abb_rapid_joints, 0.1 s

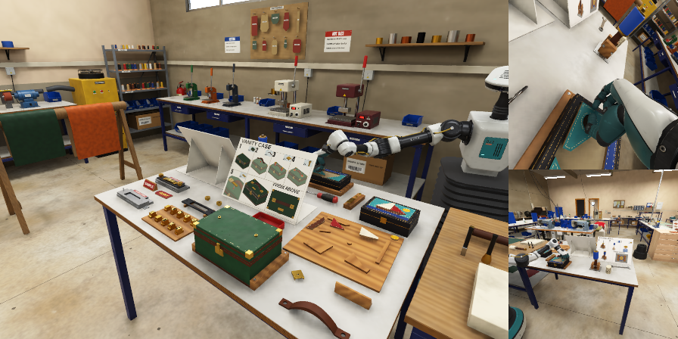R joints 34 66 64 21 -94 73, 363 -781 885, 0 0 -100, -23 -97 0, 3, tips 17 34 106, 18 58 108, 6 45 62, -10 43 56, -22 41 51. Torso joints 221. Base. Camera 1758 -438 1457, -83 -42 -37, -45 89 0
MoveAbsJ [34.4,65.7,64.0,20.9,-93.6,73.5], vmax, fine, tool0;
g_MoveTo 3.1;
Set_thumb [17.3,33.7,106.2];
Set_index [18.2,58.4,108.0];
Set_middle [6.4,45.3,62.4];
Set_ring [-10.4,43.0,56.1];
Set_little [-21.9,41.5,51.0];
Set_torso [221.4];
Set_base [0.0,0.0,0.0];

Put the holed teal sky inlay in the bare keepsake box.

MoveAbsJ [34.2,65.5,63.9,20.8,-93.4,73.6], vmax, fine, tool0;
g_MoveTo 0.0;
Set_thumb [16.7,39.3,102.7];
Set_index [19.2,51.4,103.9];
Set_middle [6.4,44.5,63.1];
Set_ring [-10.8,42.6,55.6];
Set_little [-21.1,40.6,51.8];
Set_base [0.1,0.2,0.0];
